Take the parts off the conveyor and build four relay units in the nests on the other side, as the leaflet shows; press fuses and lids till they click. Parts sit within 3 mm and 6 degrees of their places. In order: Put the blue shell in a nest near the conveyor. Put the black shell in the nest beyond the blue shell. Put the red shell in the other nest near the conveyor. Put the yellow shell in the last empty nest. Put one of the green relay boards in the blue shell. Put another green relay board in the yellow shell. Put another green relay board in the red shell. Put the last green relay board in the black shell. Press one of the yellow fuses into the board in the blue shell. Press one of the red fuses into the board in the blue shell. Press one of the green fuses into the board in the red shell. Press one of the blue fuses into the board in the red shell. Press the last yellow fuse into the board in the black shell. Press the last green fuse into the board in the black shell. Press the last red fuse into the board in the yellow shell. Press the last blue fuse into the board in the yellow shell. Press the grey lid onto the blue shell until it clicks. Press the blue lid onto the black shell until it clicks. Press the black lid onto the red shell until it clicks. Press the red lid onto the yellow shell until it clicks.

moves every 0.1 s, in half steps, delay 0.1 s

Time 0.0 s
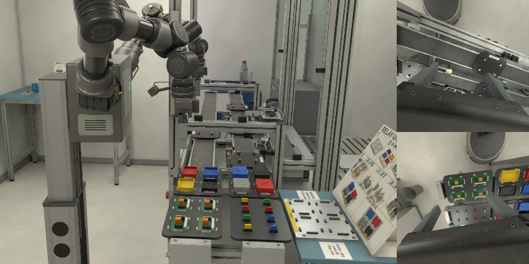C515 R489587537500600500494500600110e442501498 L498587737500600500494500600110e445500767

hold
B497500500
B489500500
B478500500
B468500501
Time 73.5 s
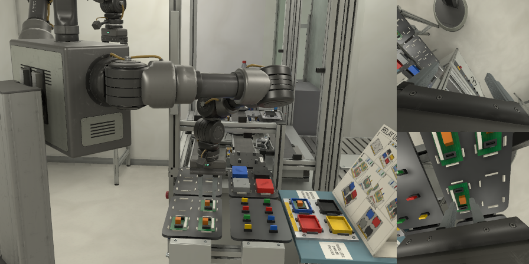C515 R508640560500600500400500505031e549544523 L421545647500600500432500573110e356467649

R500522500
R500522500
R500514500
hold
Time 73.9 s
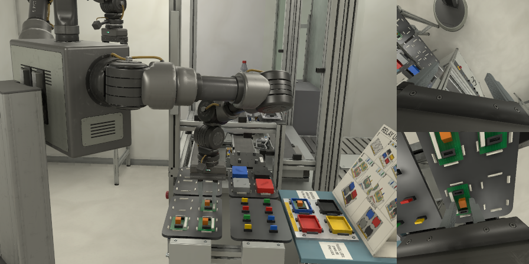C515 R508644560500600500400500505031e548548523 L421545647500600500432500573110e356467649

hold
R498500499500502500469
hold
hold
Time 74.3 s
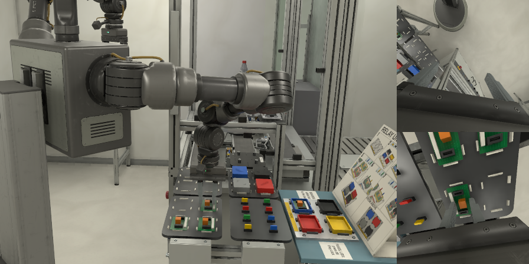C515 R508644560500600500400500505026e548548523 L421545647500600500432500573110e356467649

hold
R500498500
R500488500e502484501
R504474498
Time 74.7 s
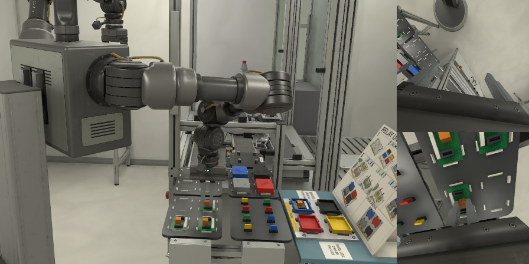C515 R508644560500600500400500506015e548548523 L421545647500600500432500573110e356467649

R519456495
R540448489501500498500
R573462480
R598484472503500497500
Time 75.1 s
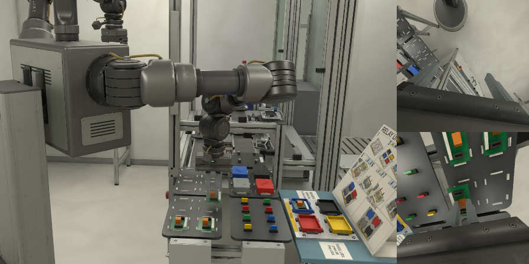C515 R514635558501600500400501505015e550541519 L421545648500600500432500573110e356467649

R611498470503500497500
R612500471502500494500e508490428
R610500471502500494500e503490440
R608498473502500494500e502494442
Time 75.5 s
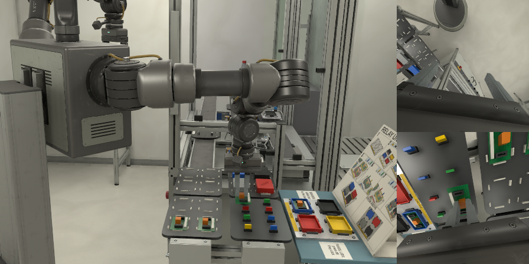C515 R538634552503600502400503505015e553538502 L421545647500600500432500573110e356467649

R607498472e501494449
R608500470501500496500e499496463
R610500471502500494500
R611502470502500494500
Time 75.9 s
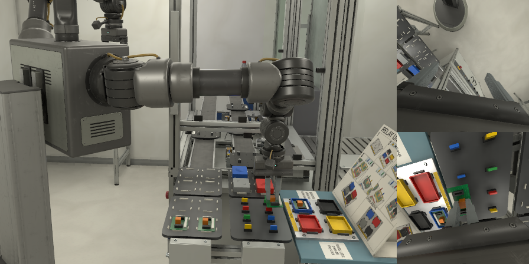C515 R561634546506600503400505505015e553536491 L421545647500600500432500573110e356467649

R610500471502500494500
R608500473
R605500473501500496500
R601500475502500494500e502504517
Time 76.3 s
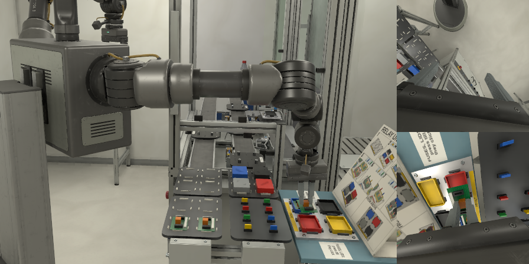C515 R585634540508600505400508505015e553537488 L421545647500600500432500573110e356467649

R592502477502500494500e500504526
R578508481
R551522488
R529534493
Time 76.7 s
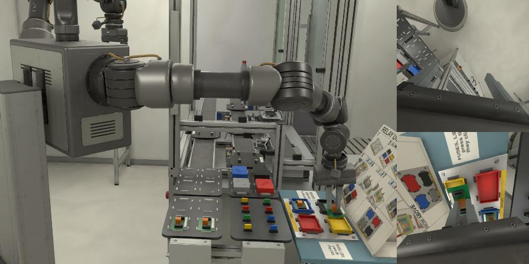C515 R603636535510599506401510505015e553539494 L421545647500600500432500573110e356467649

R511530499
R502520501501500498500
R499508502
hold
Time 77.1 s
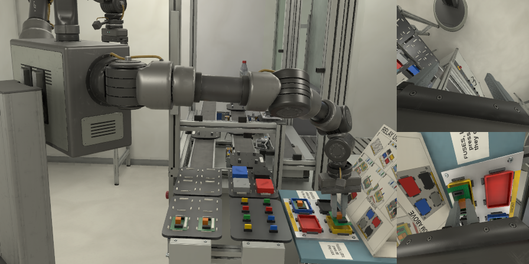C515 R606641535511599506401511505015e553544497 L421545647500600500432500573110e356467649

hold
hold
R500506500
R500512500
R498512499
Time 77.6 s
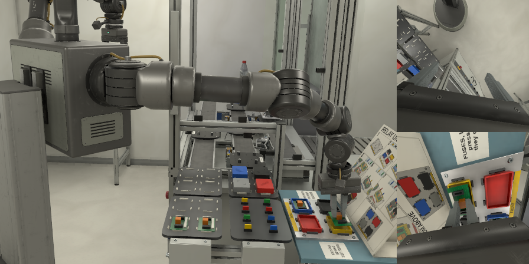C515 R605642535511599506401511505015e553544497 L421545647500600500432500573110e356467649

R497510500
R496508499
R495506496
R497506495497500503500
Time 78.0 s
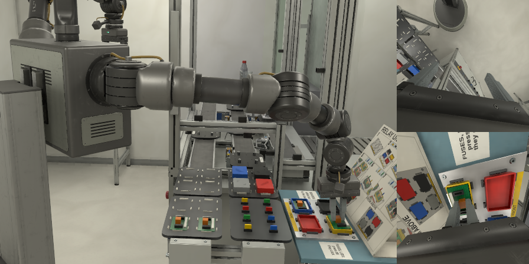C515 R605644535511599506401511505015e553546497 L421545647500600500432500573110e356467649

R498510499495500509500
R503518500490500515500
R506520502489502517500
R503512505494502511500
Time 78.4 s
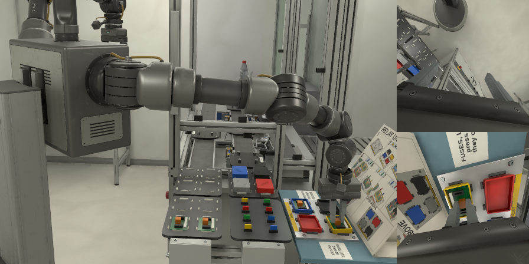C515 R605646534505600503400505505015e552549505 L421545647500600500432500573110e356467649

hold
hold
hold
R501506498499500502510
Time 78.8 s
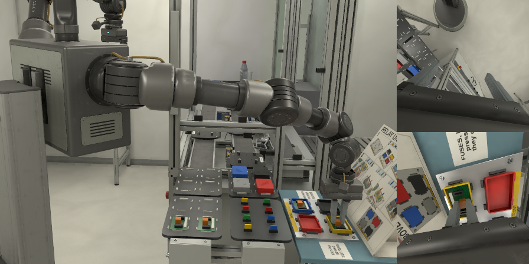C515 R605647535501600500400501506015e551553513 L420545648500600500432500573110e356467649

R501506498499500502506
R500506500
hold
R500498500
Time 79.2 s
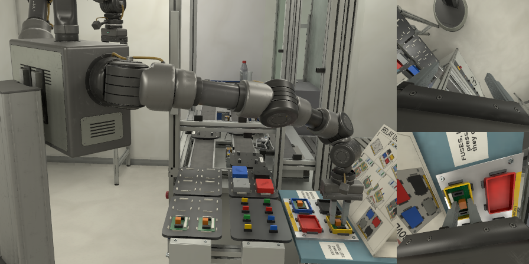C515 R605648535500600500400500505021e550554514 L421545647500600500432500573110e356467649

R500488497
R498474499
R494452501
R483438504
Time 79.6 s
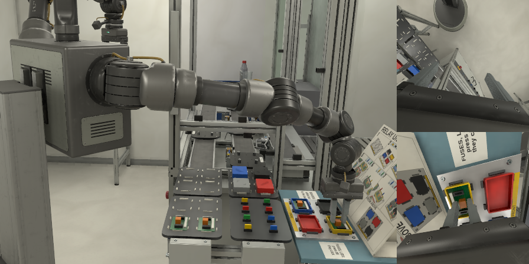C515 R605644535500600500400500505021e551549511 L421545647500600500432500573110e356467649

R451448512500496500500e509454430
R418466518500492500503e511468415
R402482520500490500500e506478427
R396494522502490501500
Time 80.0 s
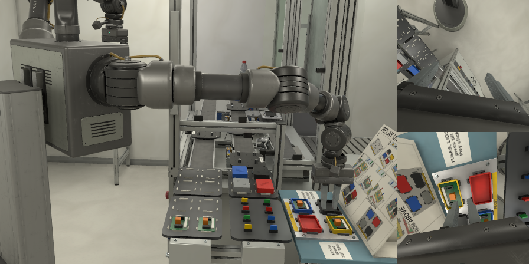C515 R596635537500600500400500503021e553542499 L421545647500600500432500573110e356467649

R393500526500492503500
R395502527500492503500
R395502527499492502500
R393502523499492502500
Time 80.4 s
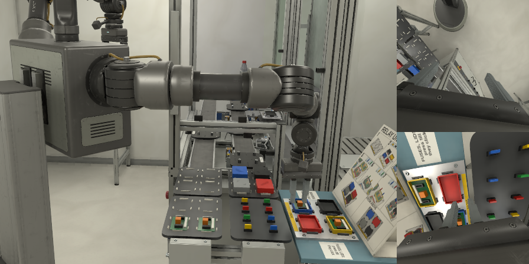C515 R574634542501600500400501496024e553540490 L421545647500600500432500573110e356467649

R393502523500492503503e502500510
R393502523500492503500e501496521
R394502524500492503500
R393502526499490502500
